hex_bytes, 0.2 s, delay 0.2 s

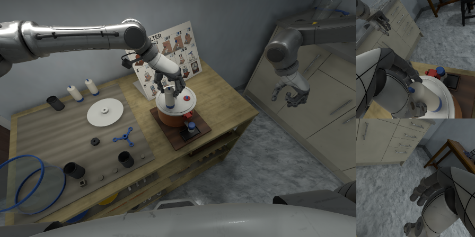R 419 465 406, 0 100 0, 91 0 -42, 42, tips 14 22 134, 26 79 135, 7 80 135, -11 44 71. L -35 437 427, -1 100 0, -98 -1 18, 36, tips 14 -24 134, 26 -75 136, 7 -77 135, -11 -43 72. Base. Head -6 56. Camera 671, 0 83 56, 100 0 0

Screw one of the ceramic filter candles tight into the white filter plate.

8068008048008008009838008008008008008008008008008008008007F17FD8008087F4D38D418017BA7E57FA8237F28008257F18008007F1800800800800800
